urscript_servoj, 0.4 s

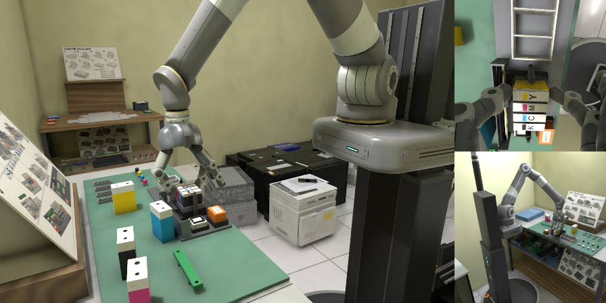R joints -24 41 -49 116 30 52 107, 516 -139 81, -2 -1 -100, -99 -14 2, 53, tips 0 -39 175, 30 100 174, 0 37 177, -30 97 175. Torso joints 778. Camera 650 628 394, -31 -91 -28, -94 33 -3
servoj([-0.4174, 0.7116, -0.8575, 2.0246, 0.5171, 0.9006, 1.8674])
rq_move(167)
set_thumb([0.000, -0.039, 0.175])
set_index([0.030, 0.100, 0.174])
set_middle([0.000, 0.037, 0.177])
set_ring([-0.030, 0.097, 0.175])
set_torso([0.778])

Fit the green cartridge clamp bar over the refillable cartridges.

servoj([-0.4362, 0.6893, -0.8825, 2.0222, 0.4820, 0.9282, 1.8789])
rq_move(162)
set_thumb([0.000, -0.041, 0.176])
set_index([0.030, 0.123, 0.158])
set_middle([0.000, 0.038, 0.177])
set_ring([-0.030, 0.122, 0.159])
